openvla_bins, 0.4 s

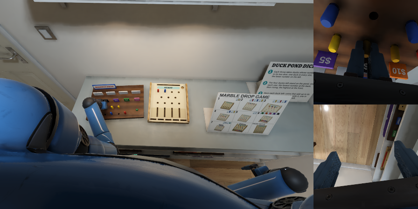R 479 376 647, 0 50 87, -31 -83 47, 94. L -385 19 952, -2 11 99, -100 5 -2, 13. Base. Camera 876, 0 -50 -87

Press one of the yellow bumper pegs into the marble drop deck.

128 128 128 128 128 128 255 129 120 115 128 128 128 1 128 128 128
